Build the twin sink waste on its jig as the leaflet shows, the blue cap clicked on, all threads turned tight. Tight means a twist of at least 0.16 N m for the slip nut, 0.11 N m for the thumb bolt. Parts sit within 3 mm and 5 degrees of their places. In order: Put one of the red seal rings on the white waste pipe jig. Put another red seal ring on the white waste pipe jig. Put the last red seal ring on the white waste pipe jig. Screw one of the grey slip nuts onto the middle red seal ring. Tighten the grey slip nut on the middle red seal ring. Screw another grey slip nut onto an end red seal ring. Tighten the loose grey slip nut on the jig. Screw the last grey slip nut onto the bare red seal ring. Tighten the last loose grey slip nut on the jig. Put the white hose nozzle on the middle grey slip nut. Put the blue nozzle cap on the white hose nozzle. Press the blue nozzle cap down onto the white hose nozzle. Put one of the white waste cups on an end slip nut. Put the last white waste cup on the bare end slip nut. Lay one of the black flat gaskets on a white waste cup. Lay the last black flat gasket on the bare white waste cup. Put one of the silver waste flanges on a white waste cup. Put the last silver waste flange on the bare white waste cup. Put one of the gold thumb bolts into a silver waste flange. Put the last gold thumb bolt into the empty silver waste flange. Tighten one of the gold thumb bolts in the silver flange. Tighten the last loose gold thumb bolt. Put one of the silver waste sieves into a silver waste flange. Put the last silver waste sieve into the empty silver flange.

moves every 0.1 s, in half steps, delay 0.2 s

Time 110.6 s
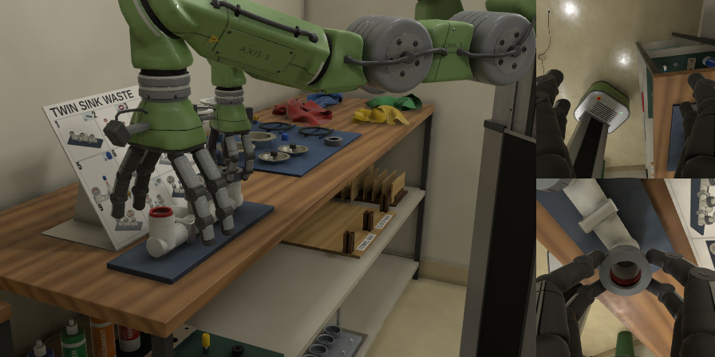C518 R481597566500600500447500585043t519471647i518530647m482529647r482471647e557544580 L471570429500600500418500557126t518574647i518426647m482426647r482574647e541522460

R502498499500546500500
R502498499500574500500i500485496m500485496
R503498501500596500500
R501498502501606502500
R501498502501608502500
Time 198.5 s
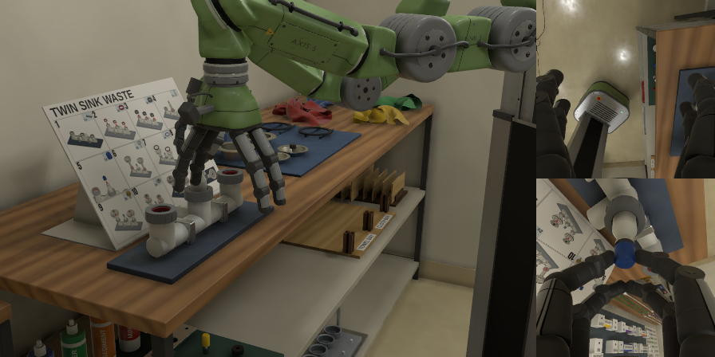C518 R465580536465591476556500417017t518483646i518516646m482506643r482493643e548555586 L487570456500600500417500556126t518574647i518426647m482426647r482574647e556523487

Rt500499500i500502500m500502500r500498500
Rt500498500i500502500m500503500r500498500
Rt500496500i500504500m500504500r500496500
Rm500504501r500496501
Rt500499500m500508502r500492502
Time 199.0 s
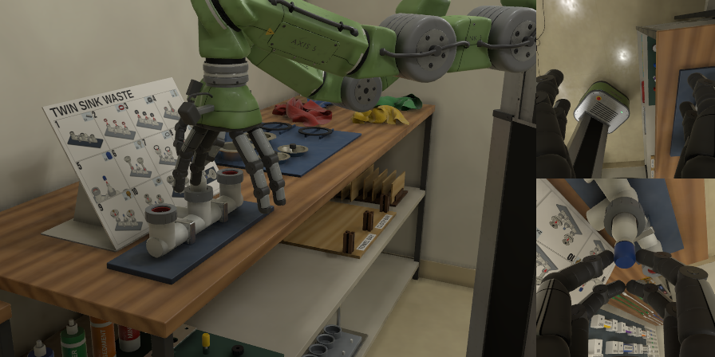C518 R465580536465591476556500417023t518480647i518519647m482509643r482491643e548555586 L487570456500600500417500556126t518574647i518426647m482426647r482574647e556523487

Rm500509503r500491503
Rm500508503
Rm500506502r500495502
Rr500497501
hold
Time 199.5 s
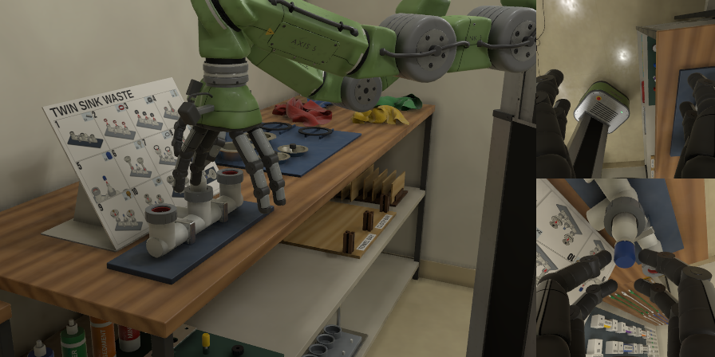C518 R465580536465591476556500417028t518478647i518522647m482519646r482481646e548555586 L487570456500600500417500556126t518574647i518426647m482426647r482574647e556523487

hold
R501488502r500499500
R501480502t500503500i500497500m500497500r500502500
R499476503t500505500i500495500m500495500r500505500
R501478502t500505500i500495500m500495500
R500484500t500505500i500494500m500495500r500505500
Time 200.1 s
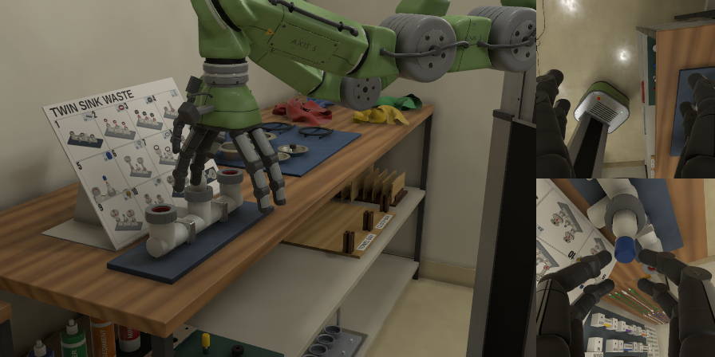C518 R464577536465591476556500417025t518480647i518521647m482520647r482479646e547553585 L487570456500600500417500556126t518574647i518426647m482426647r482574647e556523487

Rt500505500i500494500m500495500r500505500
Rt500505500i500494500m500495500r500505500
R503500503t500505500i500494500m500495500r500505500
Rt500505500i500494500m500495500r500505500
Rt500505500i500494500m500495500r500505500
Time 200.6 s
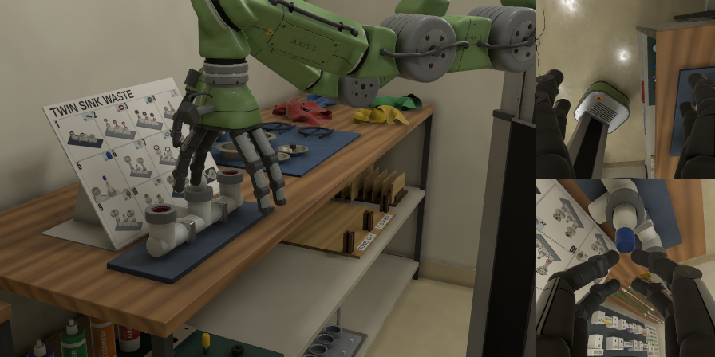C518 R464575536465591476556500417008t518488647i518512647m482513647r482487647e547553585 L487570456500600500417500556126t518574647i518426647m482426647r482574647e556523487

Rt500505500i500494500m500495500r500505500
Rt500504500m500495500r500505500
R503506501t500504498i500493497m500494497r500506498
R503512501t500505498i500492496m500493497r500506497
R503520501
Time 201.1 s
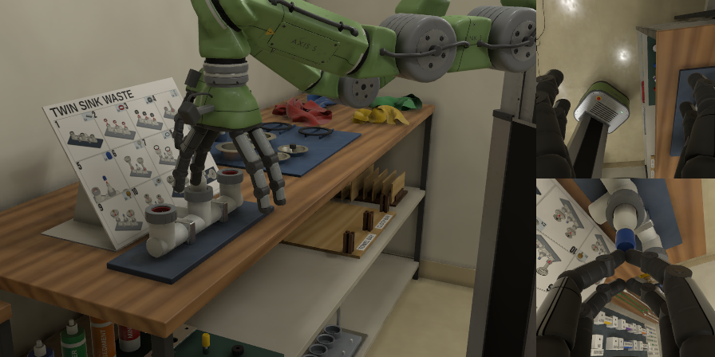C518 R464575536465591476556500417000t518493647i518506648m482507647r482493647e547553585 L487570456500600500417500556126t518574647i518426647m482426647r482574647e556523487

R501526504t500510496i500486494m500487494r500513494
R501532504t500522488i500470482m500471482r500529483
R501538504t500531479i500458467m500459468r500541468
R501538504t501531478i500457466m500458466r500541467
R501534504
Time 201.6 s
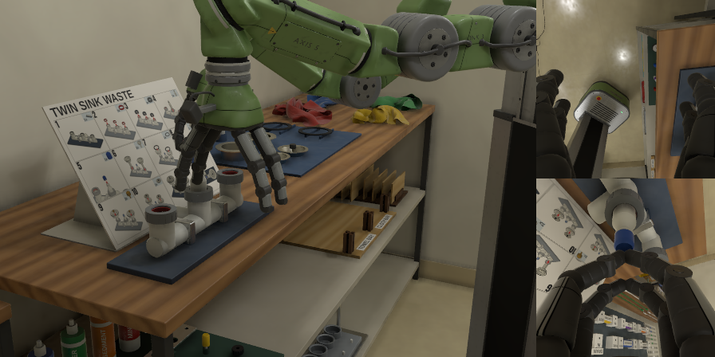C518 R464576536464590476556500417000t518495646i518505646m482505646r482495646e547553585 L488569456500600500417500556126t518574647i518426647m482426647r482574647e556523487

R500524506
R500514506t501529480i500458468m500460468r500540468
R502502506t501518488i500470480m500472480r500528480
R502492506t501495498i500499496m500499496r500501496
Rt501479501i500521501m500521501r500480501
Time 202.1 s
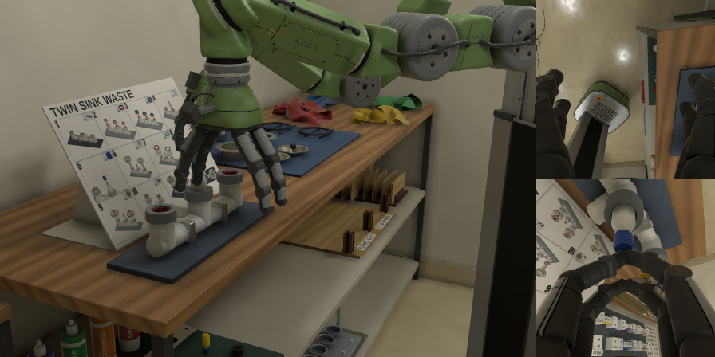C518 R464576536465591476556500417000t518496645i518505645m482504646r482495646e546553585 L487570455500600500417500556126t518574647i518426647m482426647r482574647e556523487

R503492503t500479502i500524502m500523502r500477502
Rt500483502m500520502
Rr500490501
Rt500498500
hold
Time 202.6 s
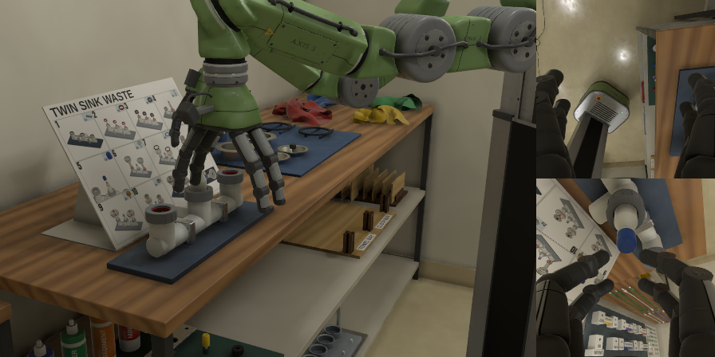C518 R464575536465591476556500417037t519473647i518526647m482526647r482474647e547553585 L487570456500600500417500556126t518574647i518426647m482426647r482574647e556523487

R501498504t500498500i500503500m500503500r500497500
R504494518t500492500i500508500m500508500r500492500
R507490536t500487500i500513500m500513500r500487500
R512486565502504499500t500484500i500517500m500516500r500484500
R516482589503510497500t500483500i500518500m500518500r500482500
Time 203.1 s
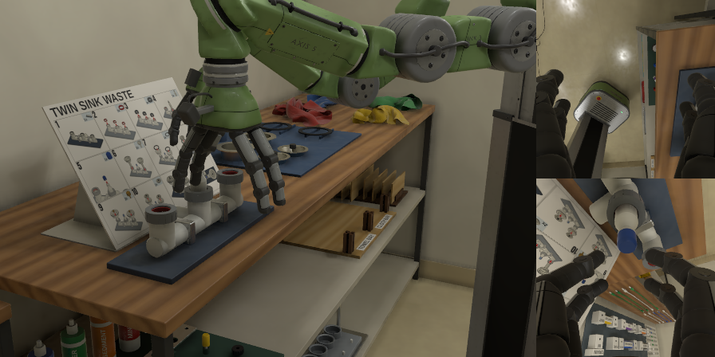C518 R464574538465591476556500417049t518467647i518532647m482532647r482468647e547553587 L487570456500600500417500556126t518574647i518426647m482426647r482574647e556523487

R516484602503514495500t500483500i500519500m500519500r500481500
R515488606504518492500t500482500i500518500m500519500r500481500
R514492609506520492500t500484500i500518500m500518500r500482500
R514490609506520492500t500486499i500515499m500515499r500485499
R513490607503520491500
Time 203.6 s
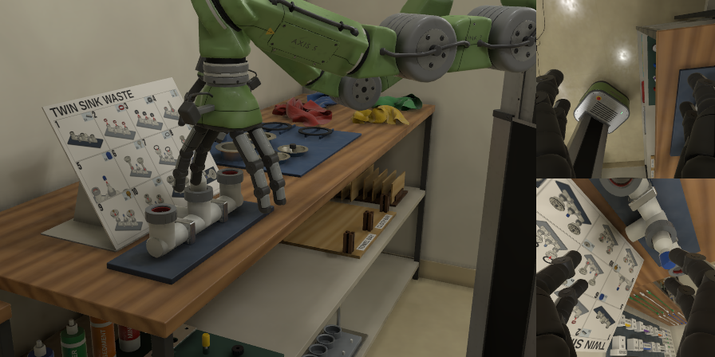C518 R468571563466592482546500411104t519440647i518560647m482560647r482440647e551556597 L487570456500600500417500556126t518574647i518426647m482426647r482574647e556523487

R511490608503520491500t500495500m500504500
R509490608503522491500t500498500
R510490610505522490500
R507490609505524490500
R507490607503524491500
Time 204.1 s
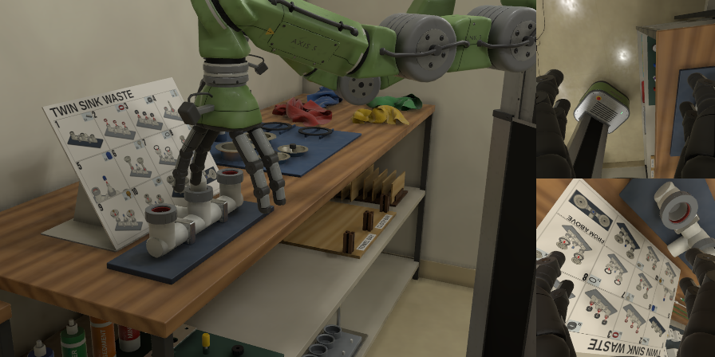C518 R471568592471595491528499404126t519428647i518572646m482572647r482428647e552553607 L487570456500600500417500556126t518574647i518426647m482426647r482574647e556523487

R505490608503524489500
R503488608503524489500
R501488609503526489500
R498490608501528489500
R496490606501528489500
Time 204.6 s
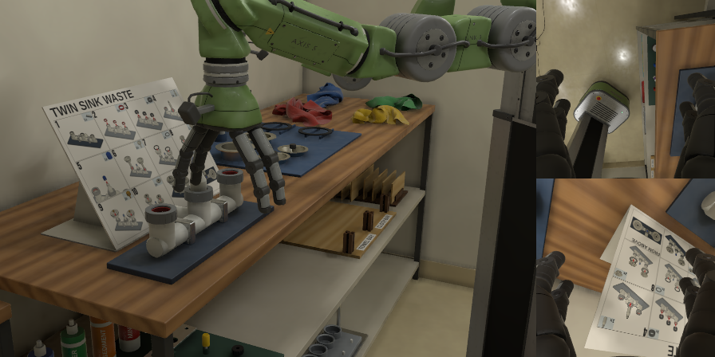C518 R472566622479598498506500400126t519428647i518572646m482572647r482428647e550545618 L487570456500600500417500556126t518574647i518426647m482426647r482574647e556523487

R494494607501530489500
R490512600501530489500
R489528590499528490500
R491528566499520492500
R494520540501512496500
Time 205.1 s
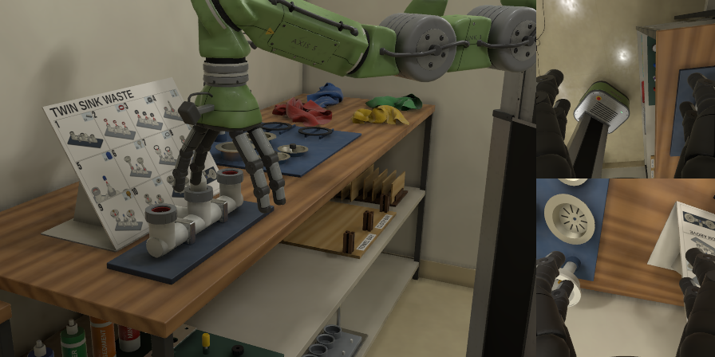C518 R471567650490600502479500402126t519428647i518572646m482572647r482428647e542539630 L487570456500600500417500556126t518574647i518426647m482426647r482574647e556523487

R499508517501506497500
hold
R503496497501500502500
R503498497
hold
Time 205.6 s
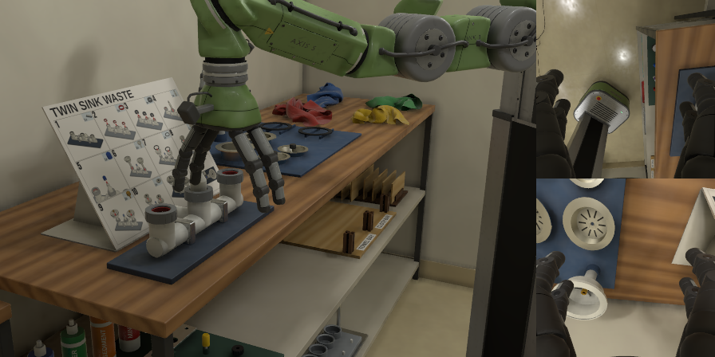C518 R469571658495600502471500404126t519428647i518572646m482572647r482428647e539539633 L487570456500600500417500556126t518574647i518426647m482426647r482574647e556523487

hold
hold
R503498497
R505496494
hold
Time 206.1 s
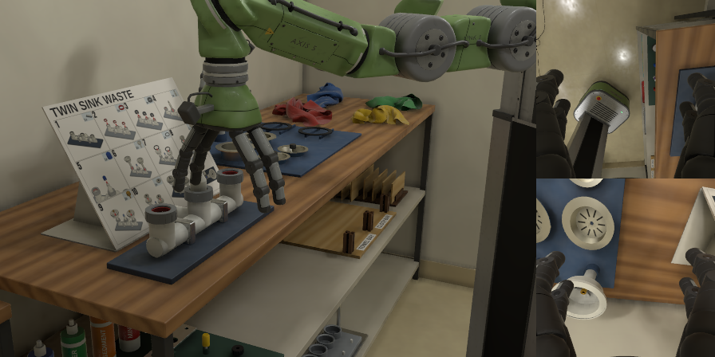C518 R469571658494600502471500404126t519428647i518572646m482572647r482428647e540540633 L487570456500600500417500556126t518574647i518426647m482426647r482574647e556523487

hold
hold
B501499500
B504491500
B511478500
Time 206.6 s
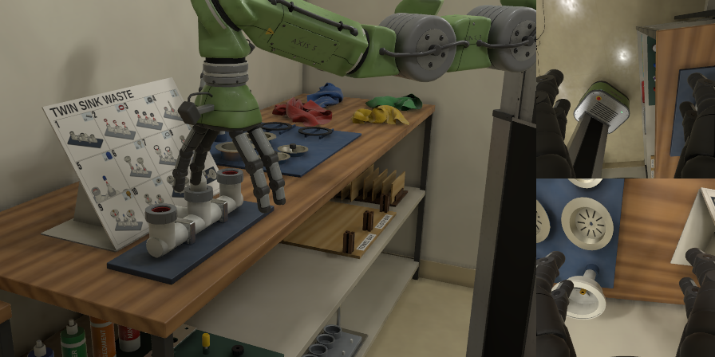C518 R469571658494600502471500404126t519428647i518572646m482572647r482428647e540540632 L487570456500600500417500556126t518574647i518426647m482426647r482574647e556523487

B517466499
B521460499
B519462499
B514471499
B507487499
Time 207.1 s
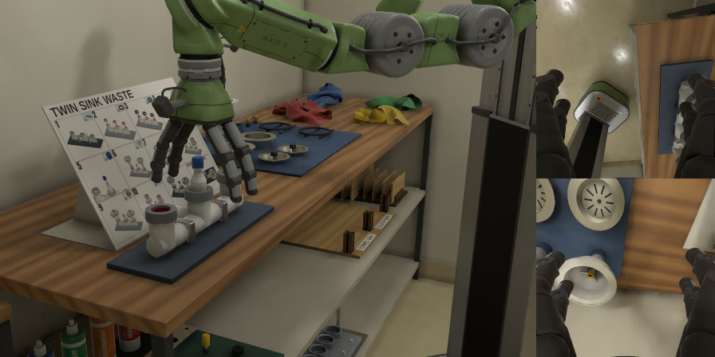C518 R455572672494600501470500404126t519428647i518572646m482572647r482428647e526540646 L473570471500600500417500556126t518574647i518426647m482426647r482574647e543523501

hold
hold
hold
hold
hold
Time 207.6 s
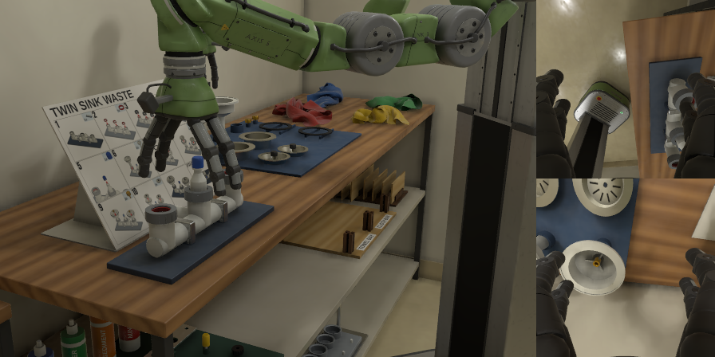C518 R455569672493600502470500404126t519428647i518572646m482572647r482428647e525539648 L473570470499600501417499556126t518574647i518426647m482426647r482574647e541523503

hold
hold
hold
hold
R503502510500504500500 L507498496
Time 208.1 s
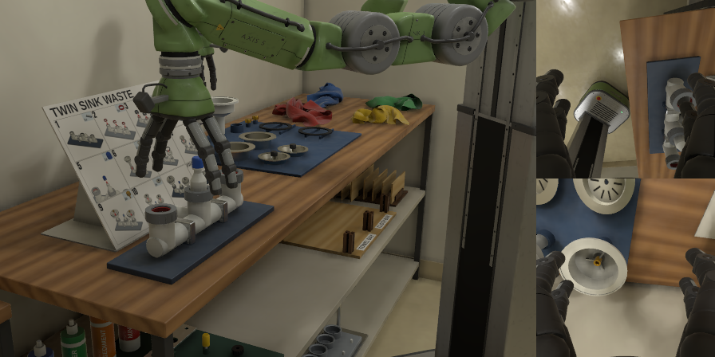C518 R453571675494600502470500405126t519428647i518572646m482572647r482428647e524539649 L470570473500600500417500556126t518574647i518426647m482426647r482574647e540523503

R491516530499508496500e482494516
R480530557498514492500e474478529
R477538572498520492500e468474538 Le497496499
R482532562499518496500
R492518540499510498500
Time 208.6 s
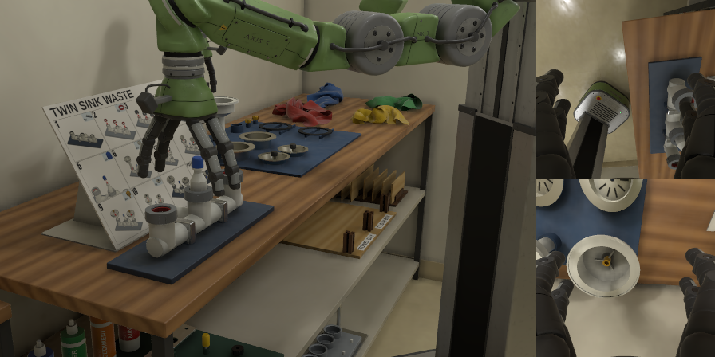C518 R450577685499600500461500408126t519428647i518572646m482572647r482428647e519536655 L471570473500600500417500556126t518574647i518426647m482426647r482574647e540523503

R499504517500504500500
R503498503
hold
hold
hold
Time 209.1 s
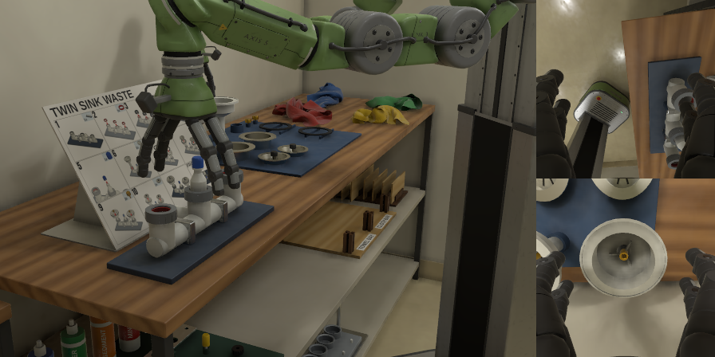C518 R449579690500600500457500410126t519428647i518572646m482572647r482428647e517534658 L471570472500600500417500556126t518574647i518426647m482426647r482574647e540523503

hold
R503498501
hold
hold
hold
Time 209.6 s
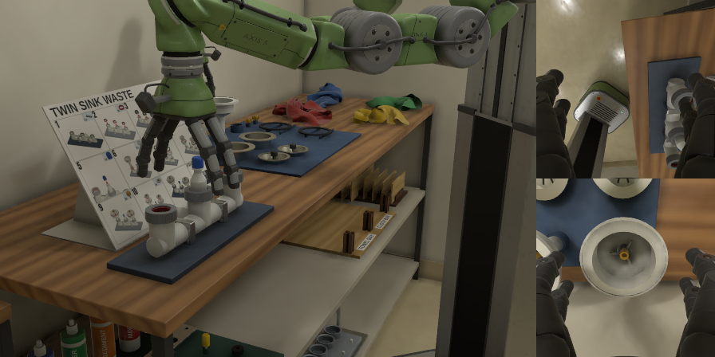C518 R449580691500600500457500410126t519428647i518572646m482572647r482428647e517534658 L471570473500600500417500556126t518574647i518426647m482426647r482574647e540523503

R503506501
R501518502
R499530503
R499536503t500504500i500497500m500498500r500503500
R501532502t500509500i500491500m500492500r500509500
R502522499t500512500i500488500m500489500r500512500
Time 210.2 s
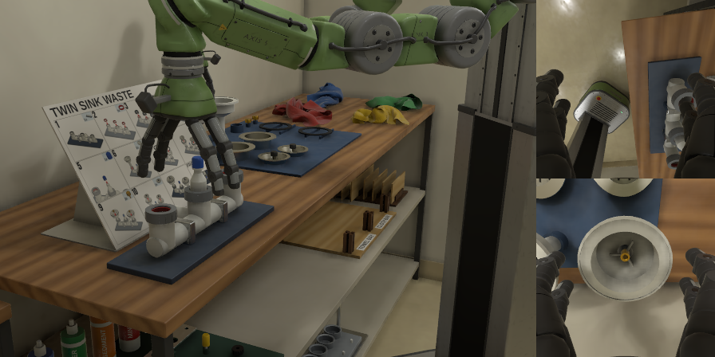C518 R448585692500600500457500410126t519428647i518572646m482572647r482428647e517536659 L471570473500600500417500556126t518574647i518426647m482426647r482574647e540523503

R504510499t500510500i500489500m500489500r500511500
Rt500506500i500495500m500496500r500504500
Rt500497501i500494501m500497501r500505501
Rt500504502i500484502m500486502r500515502
Rt500512503i500474502m500475502r500525502
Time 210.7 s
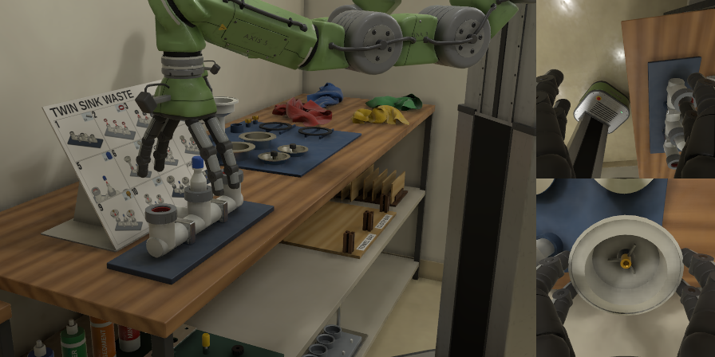C518 R448589692500600500457500410108t519439646i518562646m482563647r482439646e517538659 L471570473500600500417500556126t518574647i518426647m482426647r482574647e540523503

Rt500516503i500473502m500475502r500528502
Rt500515502m500477502
hold
hold
hold
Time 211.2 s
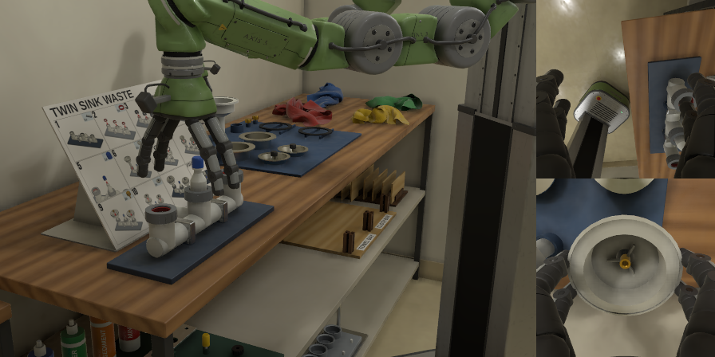C518 R448589692500600500457500410105t519438648i518559647m482559647r482439647e517538659 L471570473500600500417500556126t518574647i518426647m482426647r482574647e540523503

R501480497
R503462495
R503444484
R502430468
R501422445
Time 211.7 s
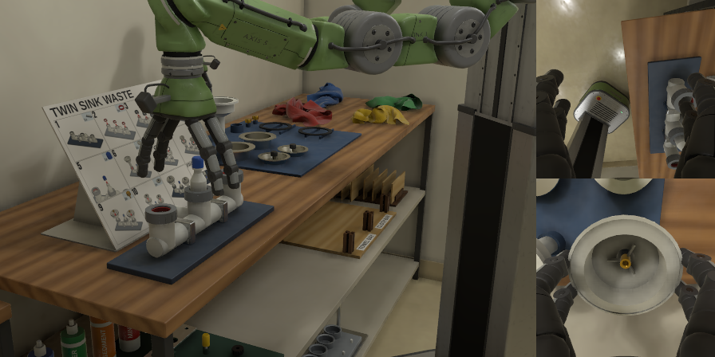C518 R448583691500600500457500410105t519439648i518560647m482559647r482440647e517536658 L471570473500600500417500556126t518574647i518426647m482426647r482574647e540523503

R499420427500498500500
R500420420
R500420420499496498500
R501420420
R501420420499496498500
